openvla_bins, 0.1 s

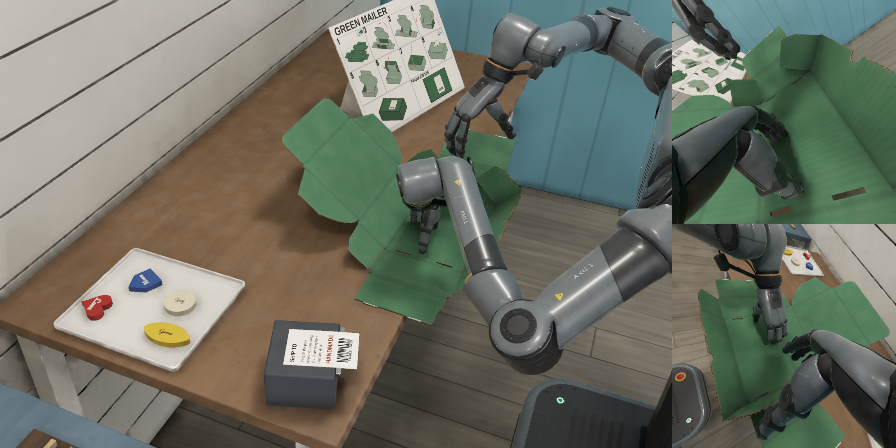R 304 -167 1451, 28 78 56, -94 34 -2, 96, tips 17 -13 122, 29 106 123, 6 107 125, -18 107 121. L 186 21 1447, -1 80 60, -24 58 -78, 67, tips 17 -6 124, 27 -88 125, 6 -90 124, -17 -91 121. Base. Camera 1682, 1 -80 -60

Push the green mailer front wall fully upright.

128 132 125 129 141 131 255 128 128 128 128 128 128 128 128 128 128 128 128 128 128 128 128 128 128 188 128 128 128 128 128 128 128 128 128 128 128 128 128 128 128
